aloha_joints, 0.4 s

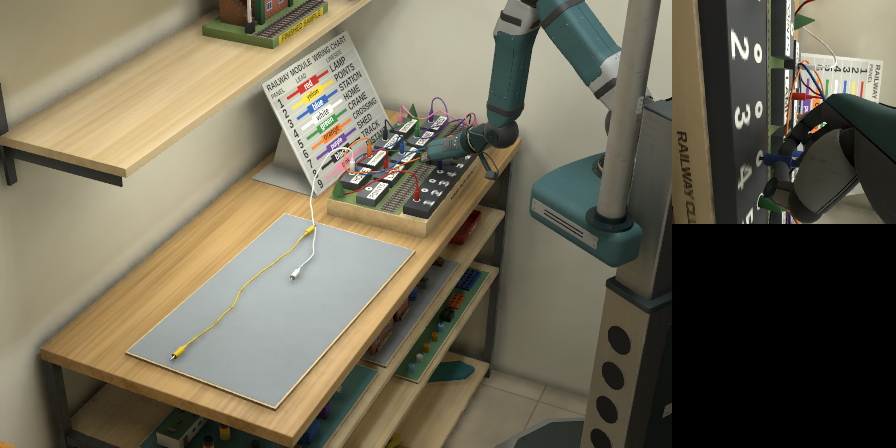R joints -14 41 136 -54 -55, 539 98 905, 59 -36 -72, 58 81 6, 0, tips 18 35 106, 20 57 107, 7 43 67. Torso joints 697. Base. Camera -1200 1541 2102, 71 -47 -52, -55 -84 0
[-0.240, 0.722, 2.365, -0.950, -0.960, 0.00, 0.018, 0.035, 0.106, 0.020, 0.057, 0.107, 0.007, 0.043, 0.067, 0.697, 0.000, 0.000, 0.000]

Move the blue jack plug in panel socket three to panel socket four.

[-0.275, 0.685, 2.417, -0.964, -0.958, 0.12, 0.017, 0.029, 0.107, 0.017, 0.066, 0.108, 0.007, 0.043, 0.074, 0.697, 0.000, 0.000, 0.000]
